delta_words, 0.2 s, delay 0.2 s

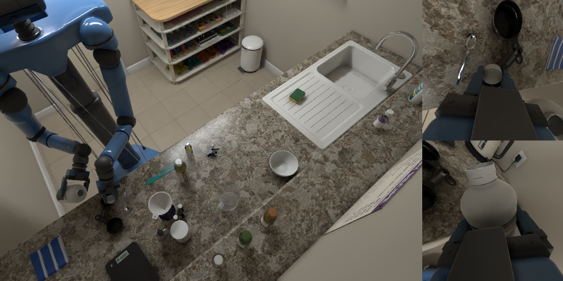R -731 1107 371, -14 36 -92, -62 -76 -20, 89. L -557 1146 363, -14 89 -43, -80 -35 -48, 41. Base. Camera 1215, -4 86 52, 100 4 0

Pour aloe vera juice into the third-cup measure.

R left 17 up 14 near 2 tipnear 2 cw 1 tipright 8 close 6 L left 36 near 4 tipaway 6 ccw 11 tipleft 15 close 5 B500500500
